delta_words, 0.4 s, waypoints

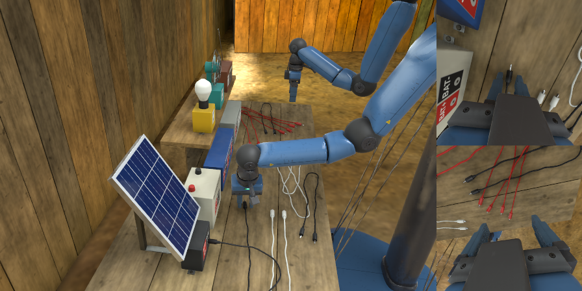R 343 615 1481, 0 100 0, 17 0 99, 94. L 86 745 872, 1 97 24, 100 -1 -1, 28. Base. Camera 769, 0 51 86, 100 1 0

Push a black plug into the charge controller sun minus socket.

R right 0 L down 8 near 1 tipaway 0 B500500500
